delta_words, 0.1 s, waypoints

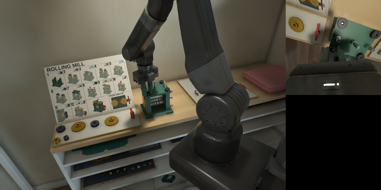R -21 479 742, 0 100 0, 81 0 59, 24. Camera 629, -5 55 83, 100 9 0

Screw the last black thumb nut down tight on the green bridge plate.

R right 0 cw 29 close 24
